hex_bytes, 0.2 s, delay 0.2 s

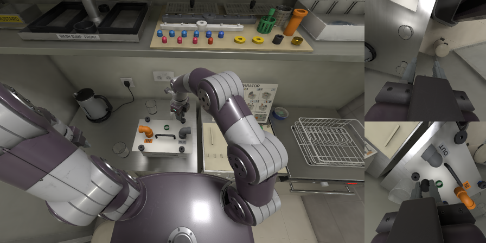R -10 624 450, 0 100 0, -55 0 -84, 22. L -393 542 216, 0 100 1, 13 1 -99, 44. Base. Camera 904, 0 83 56, 100 0 0

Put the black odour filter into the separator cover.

7028AC920800800800FFF800800800800800800886800800800
